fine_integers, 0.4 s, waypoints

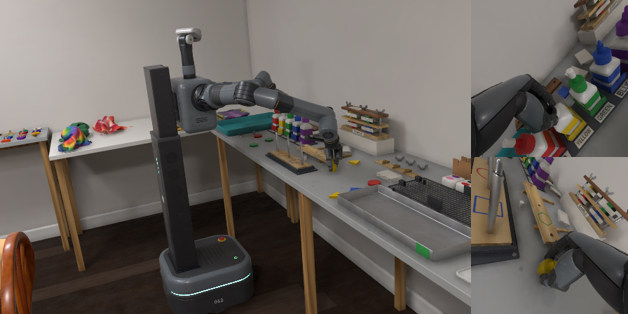R 488 -560 22, 0 0 -100, 71 71 0, 28, tips 17 23 124, 25 68 125, 6 68 124, -13 40 60. L 610 145 136, 0 0 -100, -96 27 0, 17, tips 16 -28 123, 25 -61 125, 6 -63 124, -14 -43 56. Base. Camera -482 -2172 669, 30 91 -29, 93 -34 -10
48798,-56006,2217,12004,28985,-6,2834,1696,2347,12357,2544,6819,12483,560,6843,12445,-1324,4020,6006,60995,14537,13576,-19015,24967,-35,1686,1628,-2839,12303,2474,-6070,12478,560,-6280,12425,-1359,-4317,5640,0,0,0

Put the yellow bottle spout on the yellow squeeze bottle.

49242,-54170,5673,11878,29049,-2,1372,1786,3406,12166,2550,6273,12371,560,6316,12264,-1334,4192,5637,61035,14494,13580,-19016,24967,-36,1999,1627,-2739,12303,2477,-6305,12486,560,-6499,12429,-1345,-4278,5638,1,0,4
